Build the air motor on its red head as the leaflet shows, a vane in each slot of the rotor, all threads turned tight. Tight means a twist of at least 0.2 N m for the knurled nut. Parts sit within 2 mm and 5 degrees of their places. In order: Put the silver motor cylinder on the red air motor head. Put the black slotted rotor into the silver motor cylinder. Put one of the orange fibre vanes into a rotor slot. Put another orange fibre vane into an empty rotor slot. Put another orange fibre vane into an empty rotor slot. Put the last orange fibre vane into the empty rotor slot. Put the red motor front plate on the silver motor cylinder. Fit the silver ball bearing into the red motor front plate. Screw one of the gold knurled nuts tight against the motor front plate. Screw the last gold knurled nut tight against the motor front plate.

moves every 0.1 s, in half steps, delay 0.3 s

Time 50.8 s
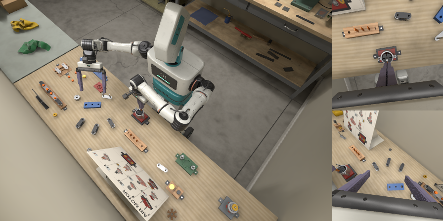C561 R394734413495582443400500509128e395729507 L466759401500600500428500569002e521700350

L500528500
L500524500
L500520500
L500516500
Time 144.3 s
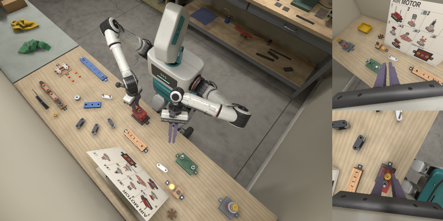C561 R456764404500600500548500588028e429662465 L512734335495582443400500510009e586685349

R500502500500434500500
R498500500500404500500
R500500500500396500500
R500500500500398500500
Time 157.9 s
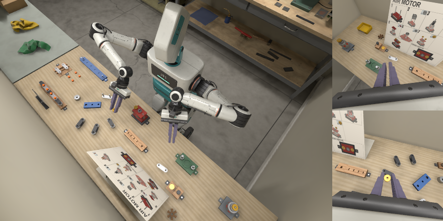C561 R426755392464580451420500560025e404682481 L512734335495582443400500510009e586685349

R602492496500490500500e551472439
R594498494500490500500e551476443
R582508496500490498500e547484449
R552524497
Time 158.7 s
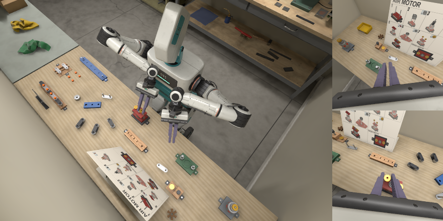C561 R466755390471580447412500548025e424670456 L512734335495582443400500510009e586685349

hold
R498504500
R498508500
R500508500
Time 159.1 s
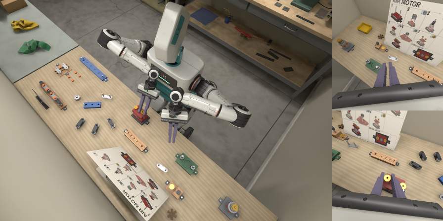C561 R467758390472580447412500547025e425671454 L512734335495582443400500510009e586685349

R502508498
R500510500
R500510500
R500512500
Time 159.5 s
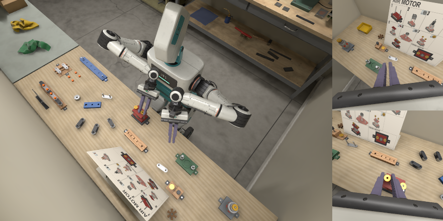C561 R467759390472580447412500547025e425672453 L512734335495582443400500510009e586685349

R500508500
R500506500
R500504500
hold
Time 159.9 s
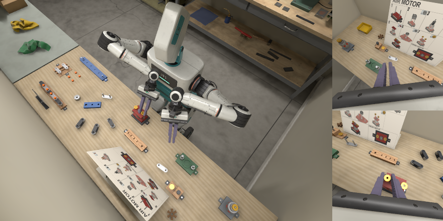C561 R467761390472580447412500547025e425673452 L512734335495582443400500510009e586685349

hold
R500502500502500500510
R500502500502500500505
R500502500500500500500
hold
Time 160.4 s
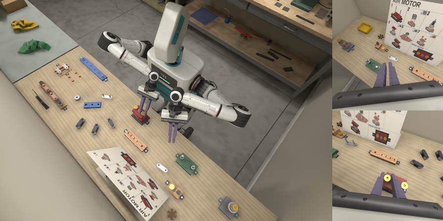C561 R467762390472580447412500547025e425673451 L512734335495582443400500510009e586685349

R498502500
hold
hold
hold
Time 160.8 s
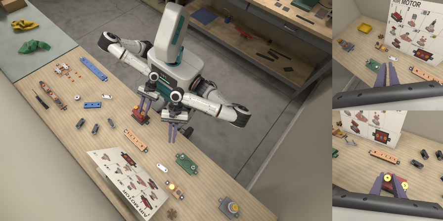C561 R467762390472580447412500547030e425673451 L512734335495582443400500510009e586685349

hold
R500476500502500498500
R500458500506500496500
R500472502516500492500
R500494502526500487500
R502504500530500483500e482518500
R502504502532500483500
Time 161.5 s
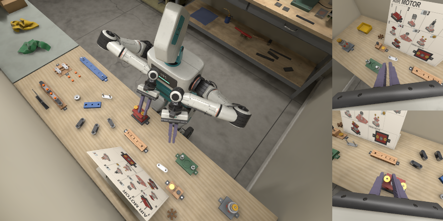C561 R467757390473581449412500547030e424672454 L512734335495582443400500510009e586685349

R504504504532500483500
R502504504530500483500
R502502504530500485500
R502502504530500485500
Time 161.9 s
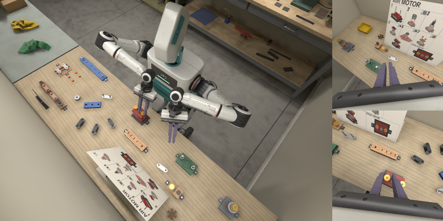C561 R467757390483593468412500547030e420676454 L512734335495582443400500510009e586685349

R502506502524500486500
R502514502516500490500
R500524502508500496500
R500530500
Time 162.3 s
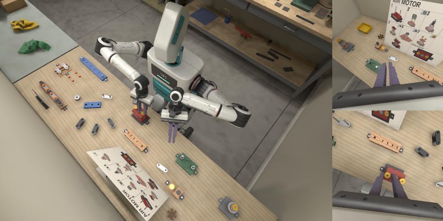C561 R468758391496600492412500547030e418682450 L512734335495582443400500510009e586685349

R500520500
R500506500
hold
hold
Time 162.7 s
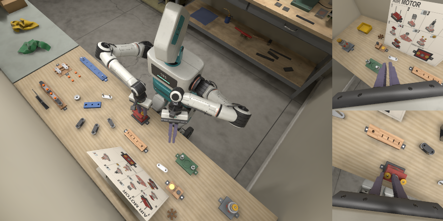C561 R468762392500600500412500547030e417686446 L512734335495582443400500510009e586685349

R500500500500500500490
hold
hold
hold
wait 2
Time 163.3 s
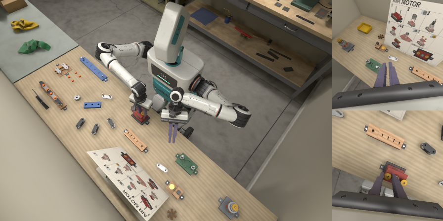C561 R468763392500600500412500547030e417687446 L512734335495582443400500510009e586685349

R500500498500524500495
R500500498500564500500
R500500498500592500500
R500500498500600500500
R500500498500600500500e520466508
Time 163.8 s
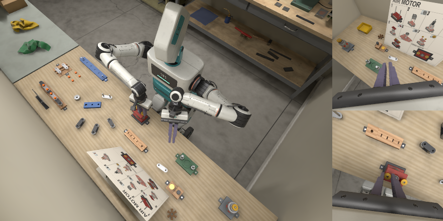C561 R468763392500600500416500554025e418686446 L512734335495582443400500510009e586685349

R500500498500602500500
R500500498500602502500
R500500498500600502500
R500500498500578500510
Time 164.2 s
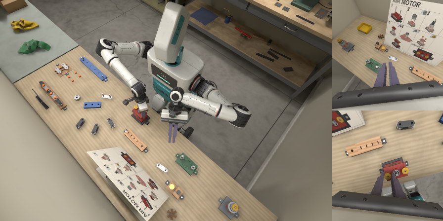C561 R468763392500600500473500596025e421680448 L512734335495582443400500510009e586685349

R500500498500536500504
R500500498500508500500
hold
hold
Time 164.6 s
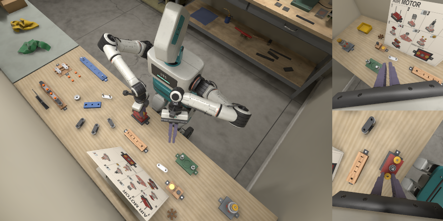C561 R468763392500600500543500590025e425674449 L512734335495582443400500510009e586685349

hold
hold
hold
R500500500500476500500
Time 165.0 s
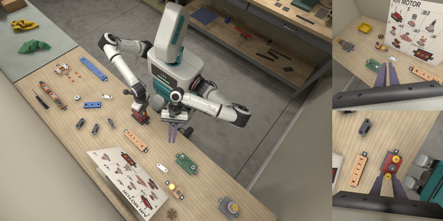C561 R468763391500600500546500589029e426674449 L512734335495582443400500510009e586685349

R500500500500436500500
R500500500500410500500
R500500500500402500500
R500500500500400500500
R500500500500400500500
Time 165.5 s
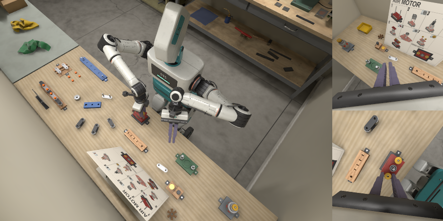C561 R468763392500600500524500597029e424676449 L512734335495582443400500510009e586685349

R500500500500400500500
R500500500500400500500
R500500500500400500500e490522496
R500500500500400500500
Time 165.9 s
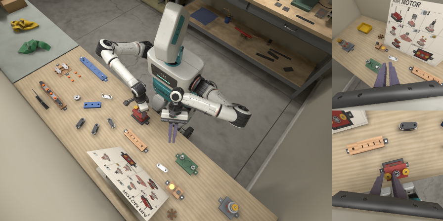C561 R468763392500600500451500587029e420683447 L512734335495582443400500510009e586685349

R500500500500400500500
R500500500500400500500
R500502500500400500500
R500502500500400498500
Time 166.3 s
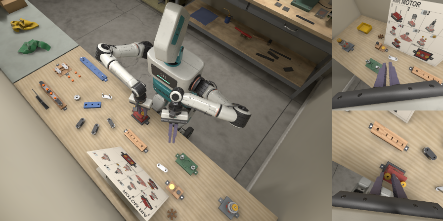C561 R468763392500600500402500518029e416690445 L512734335495582443400500510009e586685349

R500500500500400500500e494518496
R500500500500400500500
R502500500500400500500
R500500500500400500500
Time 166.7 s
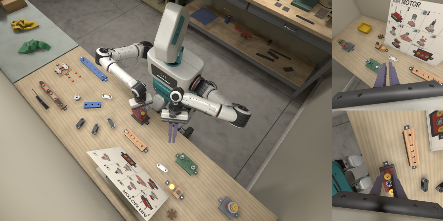C561 R468763392500600500412500453029e415695444 L512734335495582443400500510009e586685349

R500500500500400500500
R500500500500400500500
R500500500500400500500e498514496
R500500500500400500500
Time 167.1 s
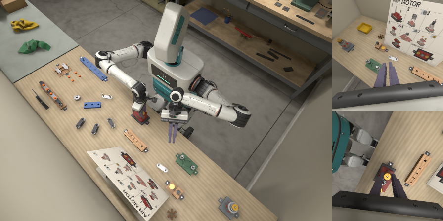C561 R468763392500600500470500405029e414699443 L512734335495582443400500510009e586685349

R500500500500400500500
R500502500500400500500
R500500500500400502500
R500500500500400502500
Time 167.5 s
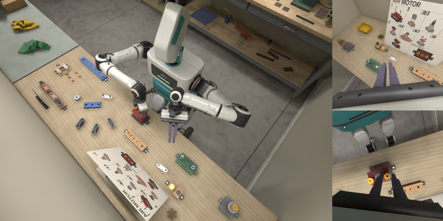C561 R468763392500600500545500410029e413703442 L512734335495582443400500510009e586685349

R500500500500424500500
R500500500500464500500
hold
hold
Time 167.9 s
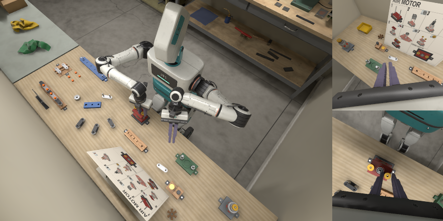C561 R468763392500600500594500467029e413707441 L512734335495582443400500510009e586685349

hold
R500500500500500500491
hold
hold
R500500500
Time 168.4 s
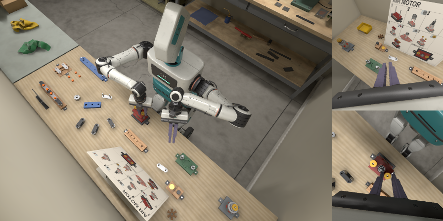C561 R468763392500600500598500482029e413708441 L512734335495582443400500510009e586685349

hold
R500500500500500500495
R500500500500524500500e500492502
R500500500500564500500
R500500500500592500500
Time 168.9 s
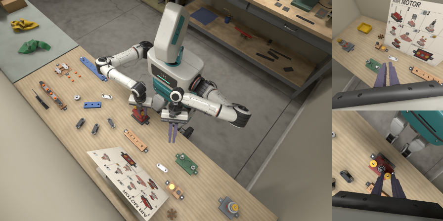C561 R468763392500600500598500483025e413708441 L512734335495582443400500510009e586685349

R500500500500600500500
R500500500500600500500e502478506
R502500500500600500500
R502500500500600500500
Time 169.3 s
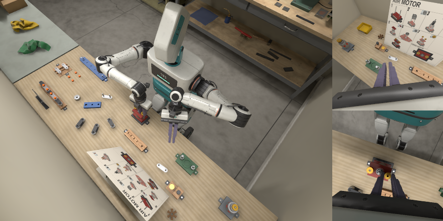C561 R468763392500600500577500436025e413706441 L512734335495582443400500510009e586685349

R502500500500600500500
R502500498500600498500
R502500498500600498500
R502500498498600500500e504478506
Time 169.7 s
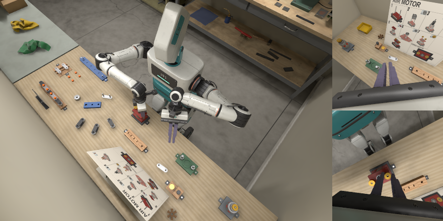C561 R468763392499600500510500401025e413701442 L512734335495582443400500510009e586685349

R502500498500600500500
R502500498500600500500
R500500498498600500500
R500500496498600500500e508472508
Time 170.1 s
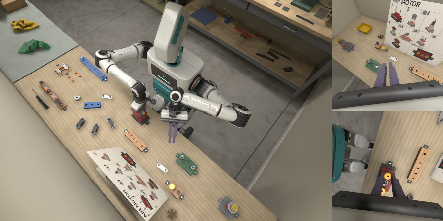C561 R468763392500600500438500421025e414697444 L512734335495582443400500510009e586685349

R500500498500600500500
R500500498500600500500
R500500498500600500500
R500500498500600502500
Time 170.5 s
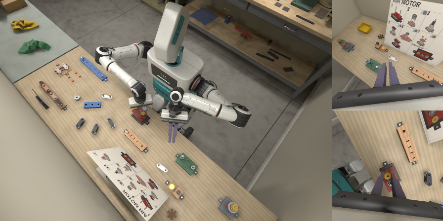C561 R468763392500600500401500487025e415692445 L512734335495582443400500510009e586685349

R500500498500600502500
R500500498500600500500e516468508
R500500498500600500500
R500500498500600502500
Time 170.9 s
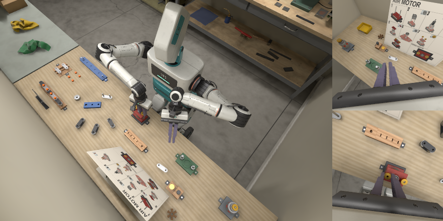C561 R468763392500600500419500559025e417687446 L512734335495582443400500510009e586685349

R500500498500600502500
R500500498500600500500
R500500498500600500500
R500500498500578502510
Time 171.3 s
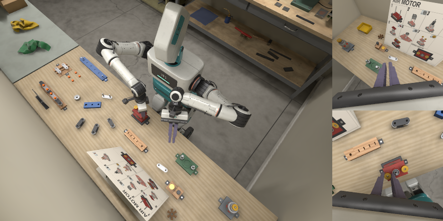C561 R468763392500600500484500599025e421681448 L512734335495582443400500510009e586685349

R500500498500536502505
R500500498500508500500
hold
hold
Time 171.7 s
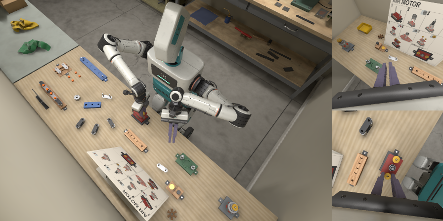C561 R468763392500600500545500589025e425675449 L512734335495582443400500510009e586685349

hold
R500500502500476500500
R500500500500436500500
R500502500500408500500
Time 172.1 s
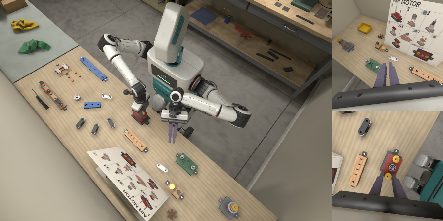C561 R468763391500600500546500589030e425674449 L512734335495582443400500510009e586685349

R500502500500400500500
R500500500500400500500
R500500500500400500500
R500500500500400500500
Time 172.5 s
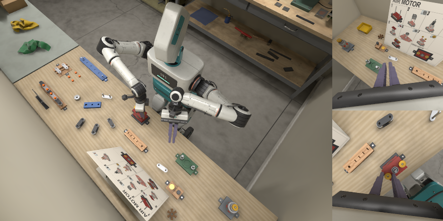C561 R468763392500600500486500599030e421680448 L512734335495582443400500510009e586685349

R500500500500400500500e488522496
R500500500500400500500
R500500500500400500500
R500500500500400500500
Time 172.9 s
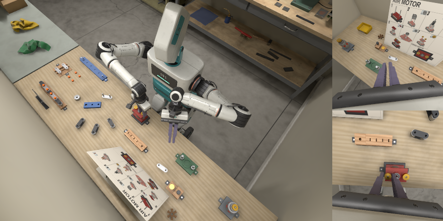C561 R468763391500600500428500569030e418685446 L512734335495582443400500510009e586685349

R500500500500400500500
R500500500500400500500
R500500500500402500500e492520496
R500502500500402500500
